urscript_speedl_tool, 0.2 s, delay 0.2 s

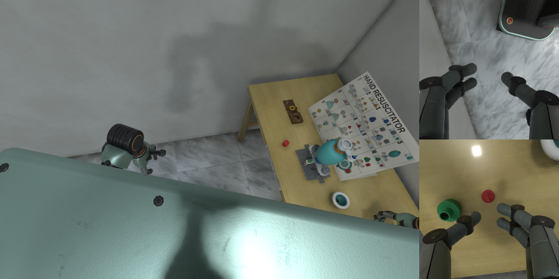R 682 804 -11, -1 100 0, -4 0 100, 22, tips 0 -20 145, 12 19 146, -12 18 146. L -228 687 211, 0 100 0, -3 0 -100, 34, tips 0 26 145, 12 -25 147, -12 -25 146. Base. Camera 1605, 0 91 42, 100 0 0

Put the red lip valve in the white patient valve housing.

speedl(in_tool([0.000, 0.001, 0.003, 0.00, 0.00, 0.00]), a=5) # right
rq_move(211) # right
set_thumb([0.000, 0.000, 0.000]) # right
set_index([0.000, 0.000, 0.000]) # right
set_middle([0.000, 0.000, 0.000]) # right
speedl(in_tool([0.000, 0.000, 0.000, 0.00, 0.00, 0.00]), a=5) # left
rq_move(186) # left
set_thumb([0.000, 0.000, 0.000]) # left
set_index([0.000, 0.000, 0.000]) # left
set_middle([0.000, 0.000, 0.000]) # left
set_base([0.000, 0.000, 0.00])
